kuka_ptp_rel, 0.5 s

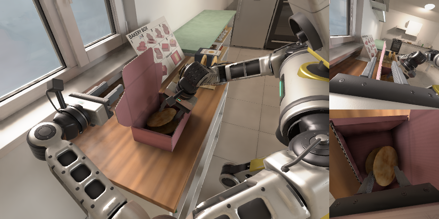R joints 63 10 -63 110 38 -113 163, 439 6 72, 47 2 -88, 88 3 47, 54. L joints 64 45 -41 71 146 -76 112, 532 168 262, 4 -100 0, -100 -4 1, 43. Torso joints 281. Base. Camera 199 489 525, 37 -69 -63, -90 -43 -5

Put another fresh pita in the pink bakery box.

R: PTP_REL {A1 7.47, A2 -1.58, A3 2.25, A4 -16.08, A5 24.94, A6 -1.89, A7 -1.50}
L: PTP_REL {A1 -0.11, A2 0.08, A3 0.03, A4 0.18, A5 0.02, A6 0.08, A7 -0.03}
